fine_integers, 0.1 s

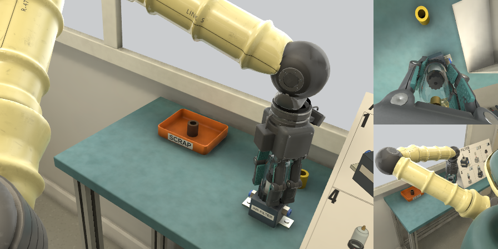R 331 -617 872, 0 0 -100, -97 -26 0, 46. Camera -217 -425 1353, 84 -4 -54, -1 -100 5
33057,-61721,87231,24946,-19085,55,4615

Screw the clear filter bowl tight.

32931,-61585,87008,21884,-22599,-62,6032
